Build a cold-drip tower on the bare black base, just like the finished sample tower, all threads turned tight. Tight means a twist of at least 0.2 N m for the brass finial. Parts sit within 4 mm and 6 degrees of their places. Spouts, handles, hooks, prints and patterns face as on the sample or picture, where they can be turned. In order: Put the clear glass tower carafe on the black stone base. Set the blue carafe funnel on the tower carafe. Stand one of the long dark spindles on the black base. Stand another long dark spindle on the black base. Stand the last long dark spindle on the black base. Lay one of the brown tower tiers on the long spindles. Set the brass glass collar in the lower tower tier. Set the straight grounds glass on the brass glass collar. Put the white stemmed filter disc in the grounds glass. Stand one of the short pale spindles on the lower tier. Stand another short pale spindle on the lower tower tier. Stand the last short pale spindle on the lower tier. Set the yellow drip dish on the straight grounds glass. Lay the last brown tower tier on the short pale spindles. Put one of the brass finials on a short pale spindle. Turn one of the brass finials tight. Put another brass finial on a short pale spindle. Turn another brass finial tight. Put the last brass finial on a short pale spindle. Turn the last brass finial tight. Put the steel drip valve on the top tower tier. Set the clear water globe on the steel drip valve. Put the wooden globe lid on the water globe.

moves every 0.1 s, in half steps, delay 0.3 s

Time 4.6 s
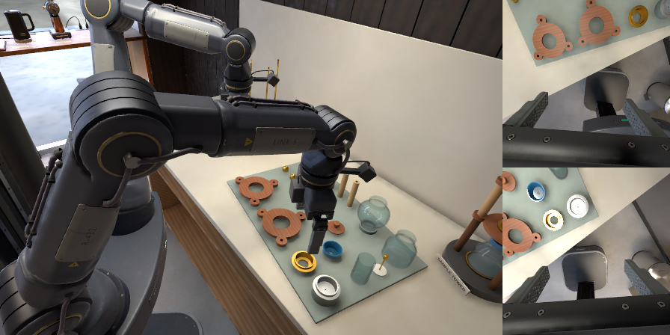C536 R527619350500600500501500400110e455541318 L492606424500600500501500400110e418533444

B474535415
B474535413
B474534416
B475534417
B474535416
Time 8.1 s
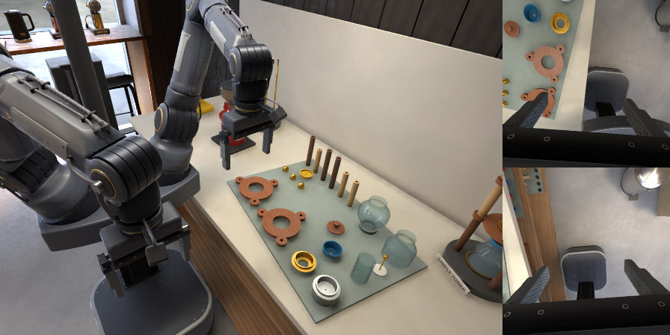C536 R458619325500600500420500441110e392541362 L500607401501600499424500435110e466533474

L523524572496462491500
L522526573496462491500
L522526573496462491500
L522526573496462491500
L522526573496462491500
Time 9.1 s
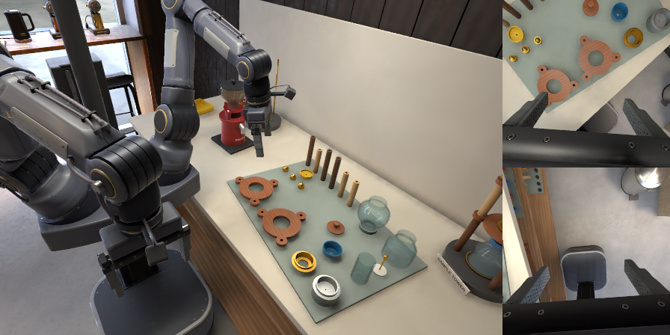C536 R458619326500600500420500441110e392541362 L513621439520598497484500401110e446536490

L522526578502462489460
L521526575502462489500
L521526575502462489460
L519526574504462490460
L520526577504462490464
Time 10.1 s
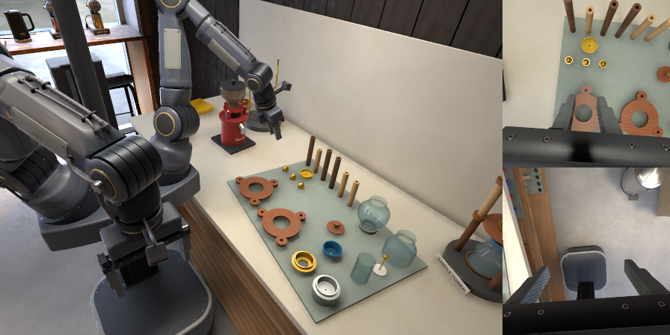C536 R458619326500600500420500441110e392541362 L525636479532593519551500414030e448532480

L517526577509462494500
L517526577510462492500
L515526578510462492500
L513524577509464494500
L513524577508464495500
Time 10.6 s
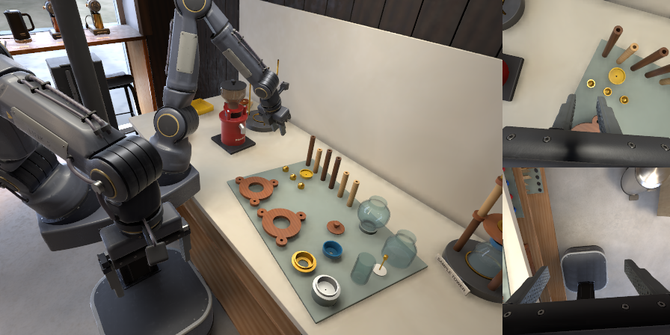C536 R458619326500600500420500441110e392541362 L531644499528589535577500437030e464533472

L513524577509462496500
L510524577510462495500
L508526576510462495500
L508524576511462498500
L507524575510462499500
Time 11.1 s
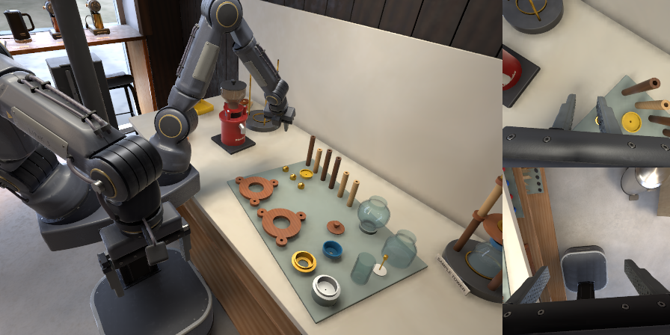C536 R458619326500600500420500441110e392541362 L535651519517585550594500467030e484540468

L506526577510462499500
L504526576510462499500
L504524576510464499500
L502524575512464500500
L498524577511462502500
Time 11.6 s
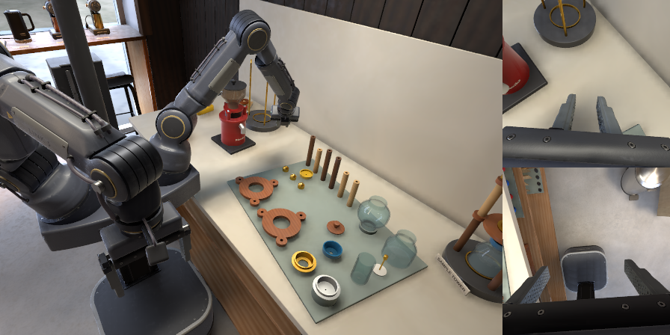C536 R458619326500600500420500441110e392541362 L537658540499579561600500501030e502554470

L497524576511462502500
L493524574511464502500
L492526573510464504500
L487524572510462504500
L482522574508462505500
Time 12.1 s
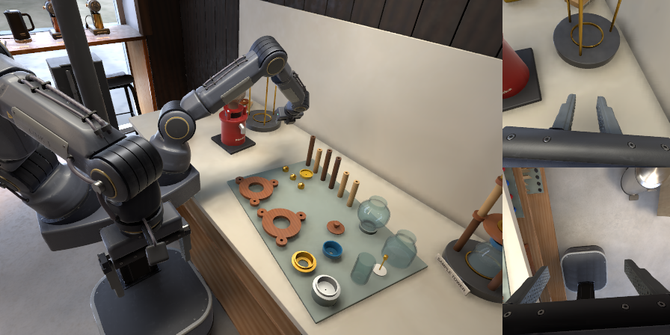C536 R458619326500600500420500441110e391541362 L538665560476573564594500535030e514573478

L477520570507464504500
L465520570508464505500
L460516560508466505500
L470508536505478503500
hold
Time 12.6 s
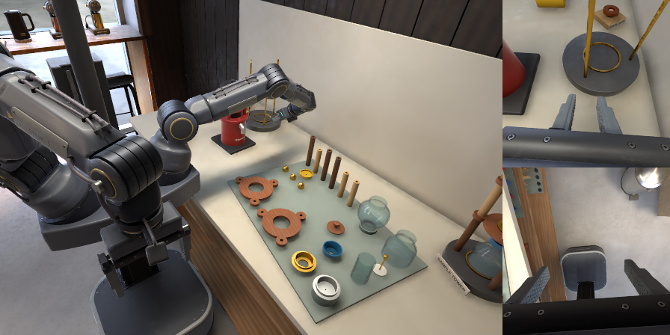C536 R458619326500600500420500441110e391541362 L534672579451567556576501565030e516599495

hold
hold
L499498502
hold
L483514513
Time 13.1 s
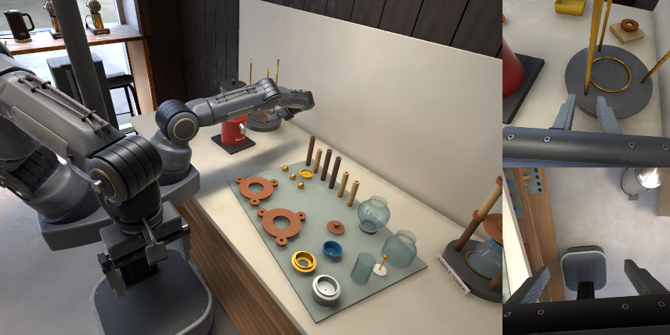C536 R458619325500600500420500441110e392541362 L529674585443564551567500574030e514607500

L460540534
L448554545
L458544537
L473526523
hold
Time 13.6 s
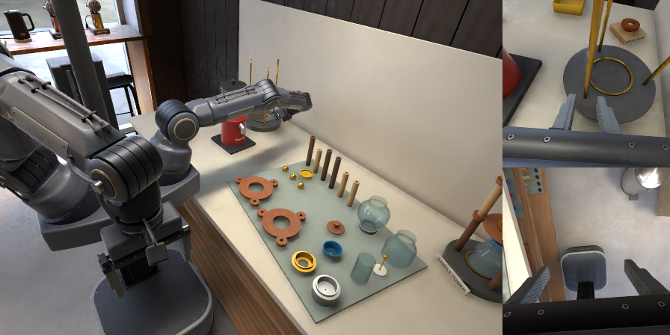C536 R458619326500600500420500441110e392541362 L524680590443564551567500574030e512612504

hold
L498498499
L497498501500500500470
hold
hold
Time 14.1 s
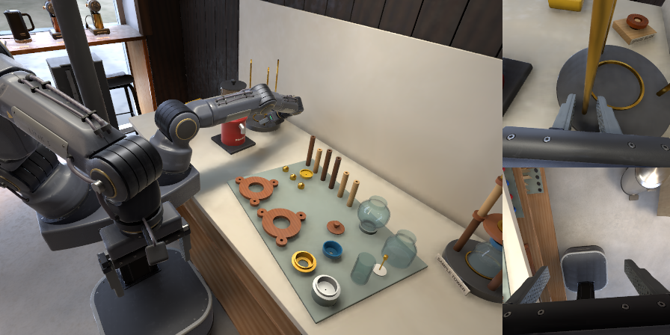C536 R458619326500600500420500441110e392541362 L520685594443564551567500574030e510615506

L497498498
hold
hold
hold
hold
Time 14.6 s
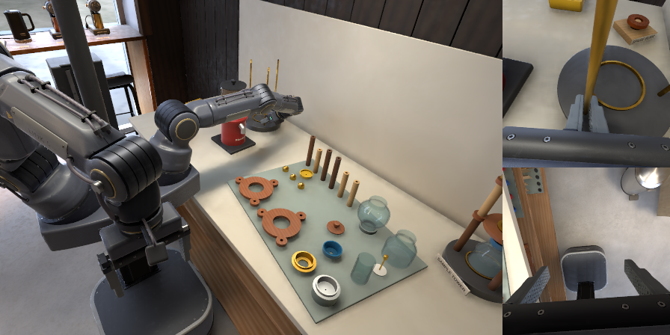C536 R458619326500600500420500441110e392541362 L520685594443564551567500574008e510615506

L490498496500502500500
L482498491500504500500
L473498487500504500500
L466498483500502500500
L460498482500502500500
L460496482
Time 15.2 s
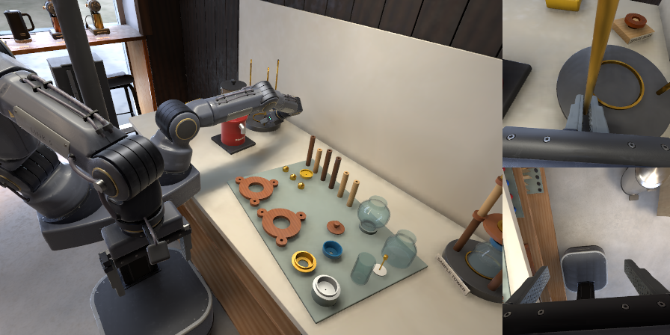C536 R459619326500600500420500441110e392541362 L519685593445564554570500572008e512610504

L459496483500500500500
L462494485502502501500
L462494485502502501500
L464492486
L471492489502500501500e499484497
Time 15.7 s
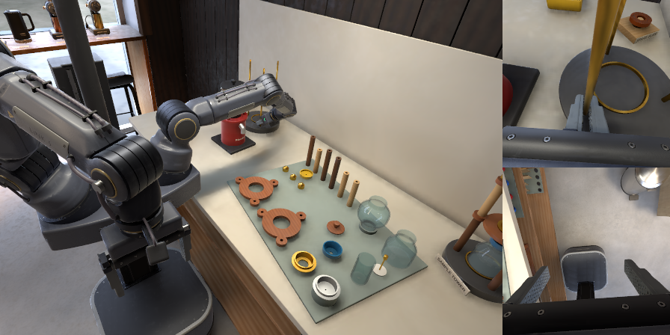C536 R458619326500600500420500441110e391541362 L513685590448565556573500568008e514602500

hold
hold
hold
L480492494
L469492492
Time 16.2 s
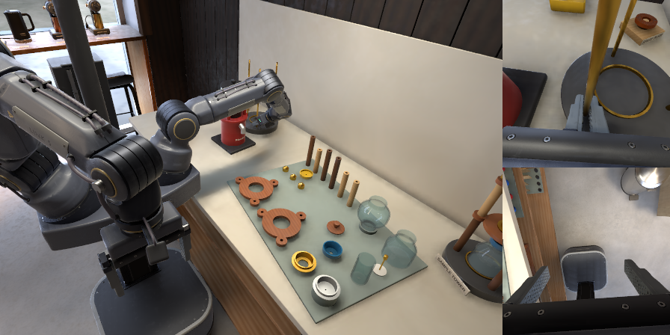C536 R458619326500600500420500441110e391541362 L509685588448564556574500568008e514599499

L460492491
L458490492
L465490495
hold
L485490498
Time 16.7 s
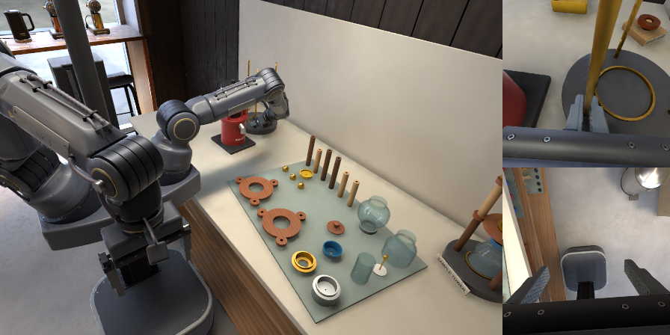C536 R458619326500600500420500441110e391541362 L505686587449565557574500567008e514597498

hold
L489490498500498500516
L493492500
L497492498
L510476485
L528462468
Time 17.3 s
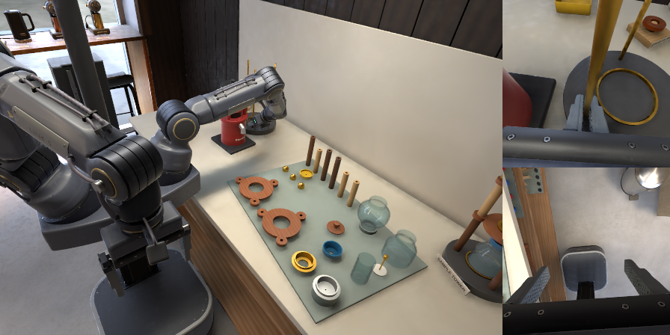C536 R458619326500600500420500441110e391541362 L504686587449565556574500567008e514596498

L544460452500506500500
L549466441500514500500
L557472425498524499500
L560478413498530499500
L560482405498534499500e506448419
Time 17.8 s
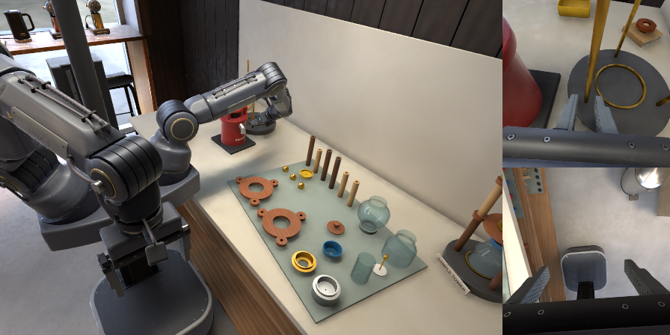C536 R458619326500600500420500441110e392541362 L512678578451565559577500564024e517589489

L554484404498534499500
L552484400497534498500
L550484399497534498500
L549482401497534501500
L548482398497534501500
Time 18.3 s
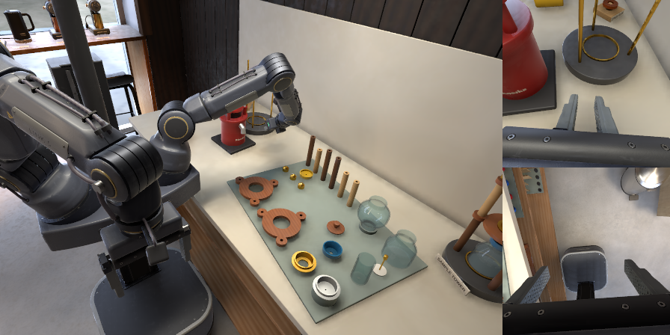C536 R458619326500600500420500441110e392541362 L528673553471566569592500538024e518575467

L545484399498532499500e480466435
L546484397498534499540
L546484394497534501540
L545484391497534501540
L543484395497534501540
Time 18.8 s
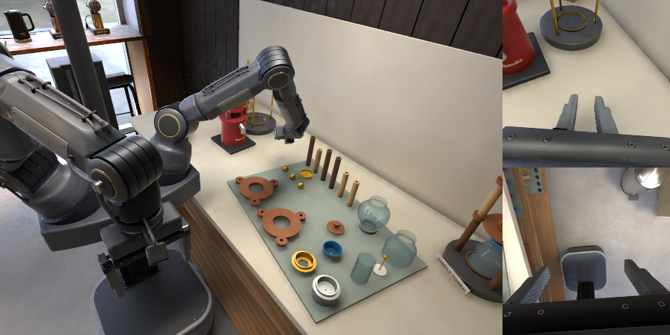C536 R458619326500600500420500441110e392541362 L541669525494568573600500508024e513566448

L544484393497534501531
L542484396497532501500
L541484394497534501500e471478467
L542484389497536501500e471478472
L541484391497534501500
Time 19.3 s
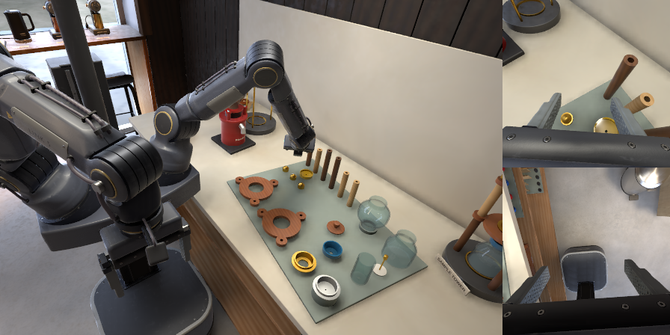C536 R458619326500600500420500441110e391541362 L553665497516570570597500477074e506559434

L541484391497534501500
L541484391497534501500
L541486391497534501500
L544484390497534501500
L546484390497536501500
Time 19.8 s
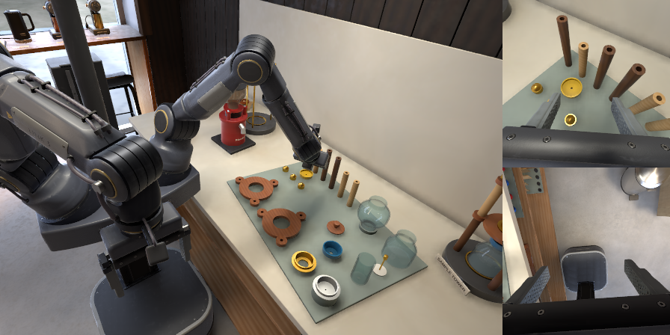C536 R458619326500600500420500441110e391541362 L564662468536572560585500448074e499555427

L546484390497536501500e499502494
L547486392498534503500
L550486392498534503500
L550488395497534501500
L553488394497534501500
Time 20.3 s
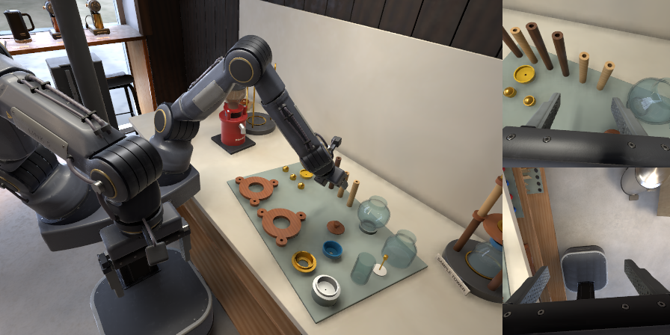C536 R458619326500600500420500441110e391540362 L577658438552573544564501423074e497555424

L556488396499534502500
L562490399499536502500
L568492408499534502500
L576494413498534503500
L587500430498536503500
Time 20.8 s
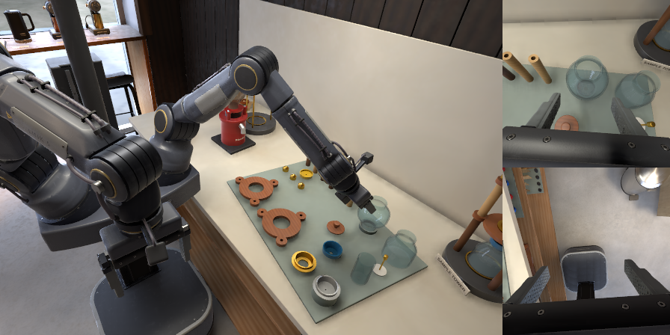C536 R458619326500600500420500441110e391540362 L592655410561575525538501407074e502561422

L592504449497534501500
L563502476498522499500
L523498493
hold
hold
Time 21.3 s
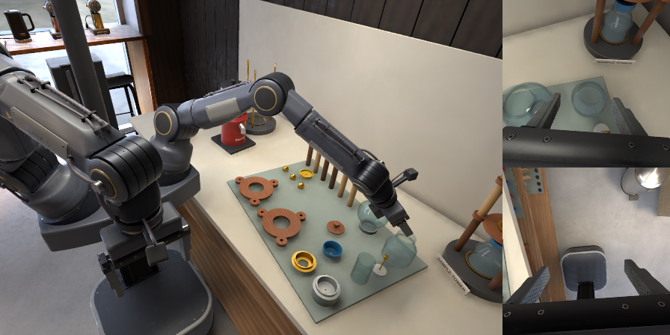C536 R459619326500600500420500441110e391540362 L613656394564577507511500401074e514577425

L497498501500500500500
hold
L507520500
L523556498
L530576498
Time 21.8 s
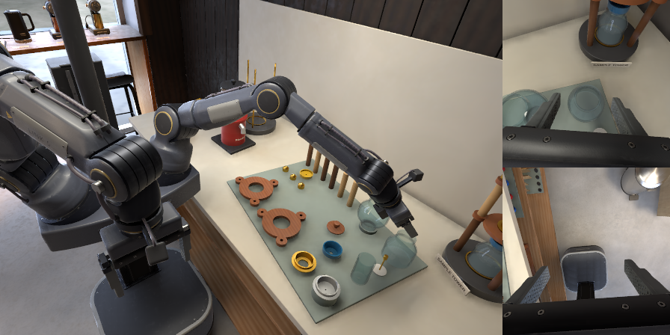C536 R458619326500600500420500441110e391540362 L613656394564577507510500401074e514577425

L524562499
L511536502
L502512501
hold
hold
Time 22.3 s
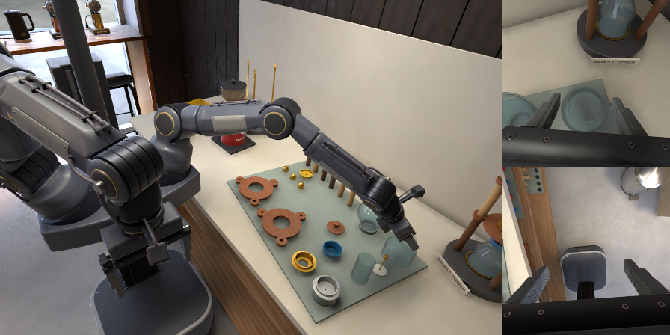C536 R458619326500600500420500441110e391540362 L619670393564577507510500401074e519592423

L497498501500500500460
L497498501500500500460
L497498501500500500460
hold
L496496502500500500460
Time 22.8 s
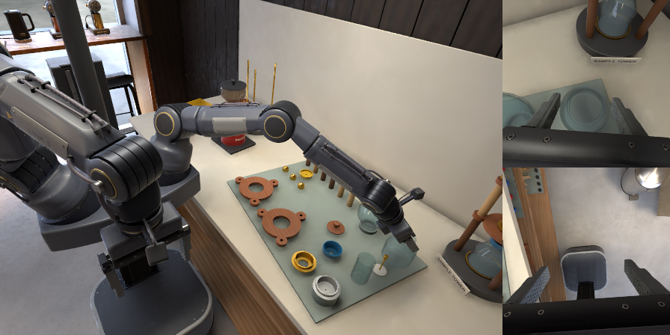C536 R458619326500600500420500441110e391540362 L620671393564577507510500401074e519593423

L496496502500500500460
L497496501500500500490
L497496501500500500490
L497480501500500500490
L497452501
L496444500
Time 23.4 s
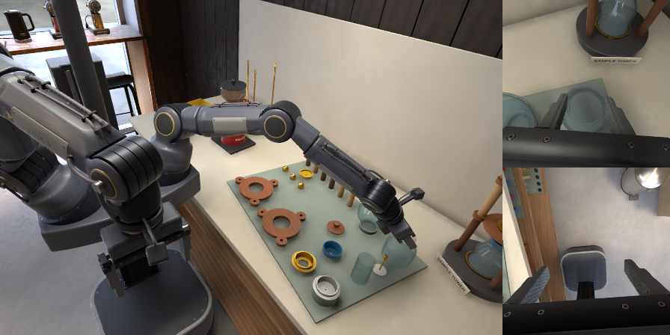C536 R458619326500600500420500441110e391540362 L620671393564577507510500401054e519593423

L496466500
hold
hold
L497496501499500497500
hold
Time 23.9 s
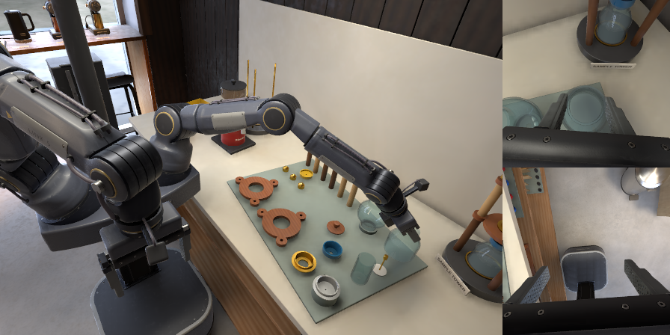C536 R458619326500600500420500441110e391540362 L620663393563577507510500401054e518588424

hold
hold
hold
hold
L494494501
hold
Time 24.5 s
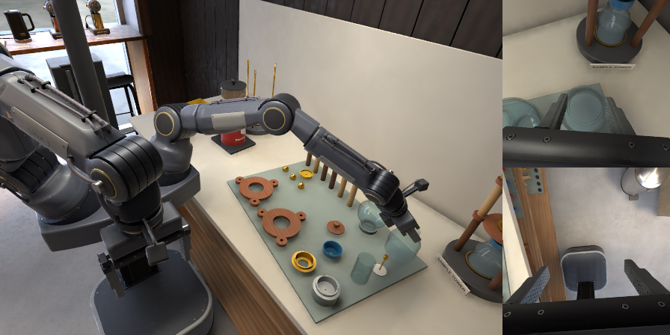C536 R458619326500600500420500441110e391540362 L620663393564576507510500401054e518588424

L494492501500500500500
hold
hold
hold
L494452506e498476515
L490406515
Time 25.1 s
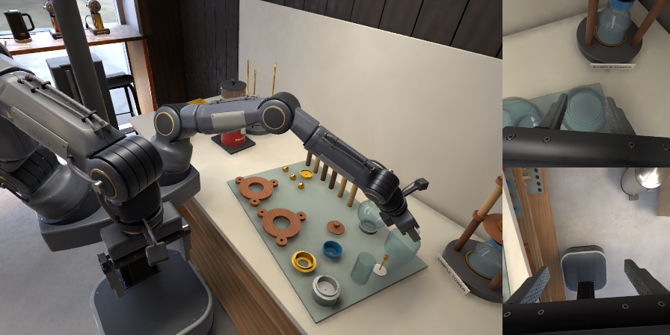C536 R458619326500600500420500441110e391540362 L619663393564577507510500401054e518587424

L487382532
L481396545
L478406562
L472418574500498500500
L468430588500490500500
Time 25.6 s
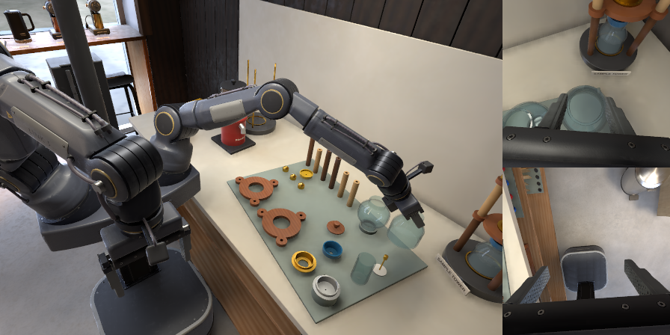C536 R458619326500600500420500441110e391540362 L618645398564576507510500401054e514573432

L464442598500480500500
L463456602500474500500
L463462607500468500500
L461470610502466501500
L460476612503466499500
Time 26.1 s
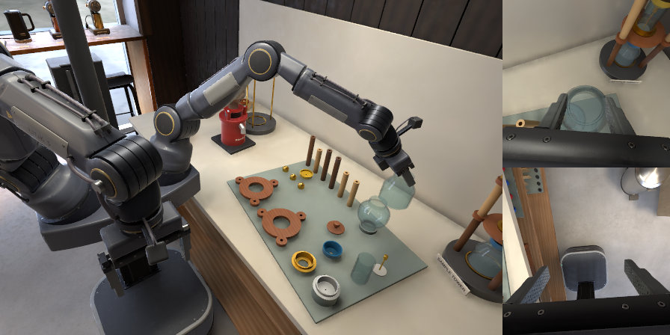C536 R458619326500600500420500441110e391540362 L610627419563577512519500402054e504555444

L459482609501468498500e475476532
L459486609500468500500
L459490614500466500500
L458494608500466500500
L456498607500466500500
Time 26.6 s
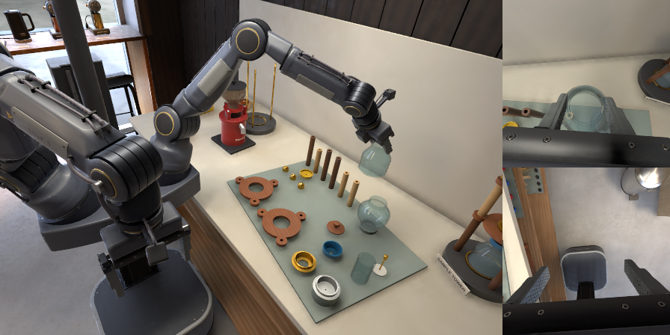C536 R458619326500600500420500441110e391541362 L601621449557576531547500412054e496547452

L454500610500466500500
L453500608500468500500
L451502611500468500500
L450506608500466500500
L450506605501468498500
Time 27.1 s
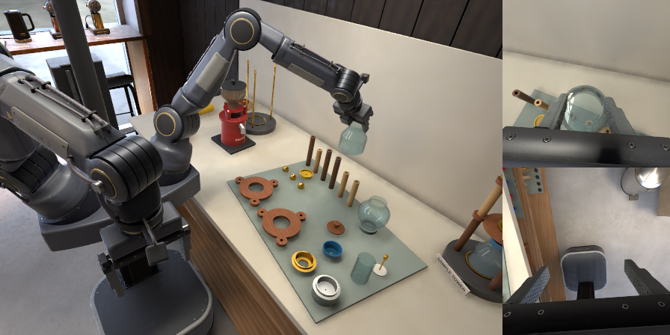C536 R458619326500600500420500441110e391541362 L590621478545577546572500430054e492544458

L445508605501466498500
L444508604500466500500
L445510602500466500500
L443510601500468500500
L439512603502468501500
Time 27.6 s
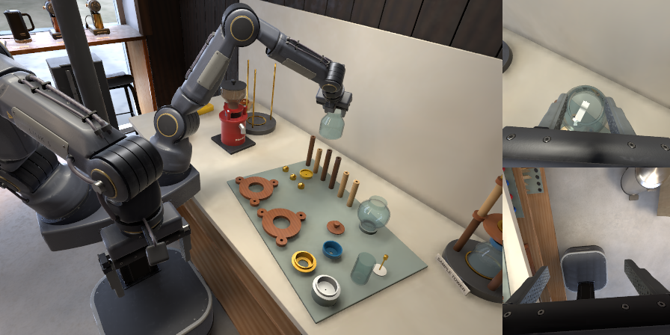C536 R458619326500600500420500441110e391541362 L577624506529577557589499455054e491543462

L440512599502468501500e514512523
L440512595500468500500
L436514597500466500500
L438516594501468498500
L436518594501468498500
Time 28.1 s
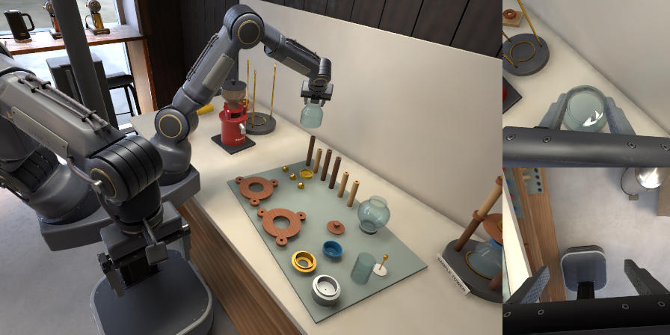C536 R458619326500600500420500441110e391540362 L562628533510577564599500484054e494546468

L434520593500468500500
L434522593500466500500
L435524591500466500500
L436526590500468500500
L434530589500468500500
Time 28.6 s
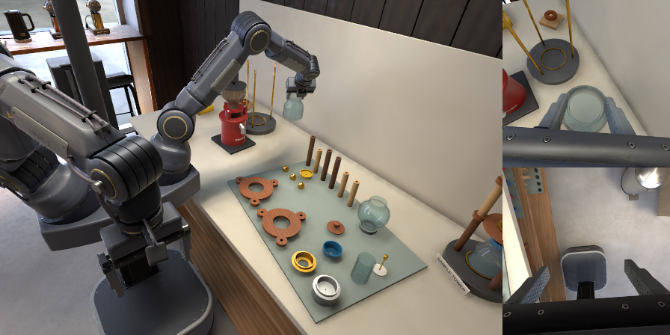C536 R458619326500600500420500441110e392541362 L546633558491577563599500514054e500554475

L435532584501468498500
L436536582503468499500
L434542581502468501500
L435550580500468500500
L436554575500468500500
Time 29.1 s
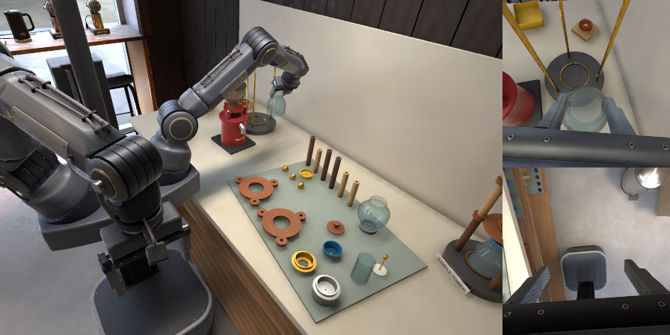C536 R458619326500600500420500441110e392541362 L530642581473577558590500543054e506568489

L437560569500468500500
L442564558500470500500
L461544535501482498500
hold
L498494499
